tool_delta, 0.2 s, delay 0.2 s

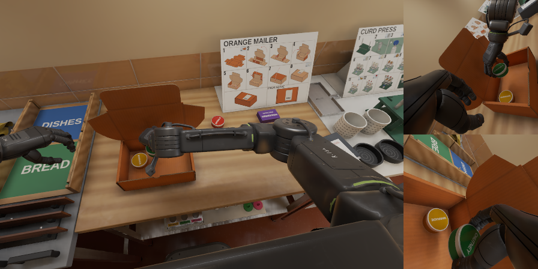R -158 515 317, 1 98 21, -81 -12 58, 49, tips 13 6 105, 20 67 105, 5 69 105, -9 36 47, -19 36 43. L -338 389 221, 12 98 17, -60 21 -77, 24, tips 13 -22 104, 17 -58 105, 4 -58 105, -11 -58 102, -23 -60 92. Base. Head -10 54. Camera 623, 0 81 59, 100 0 0

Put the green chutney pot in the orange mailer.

R518503576499501498485t500522498i499490499m500490498r500500500l500500500 L501499500500500500501t500500500l500500500 B500500500
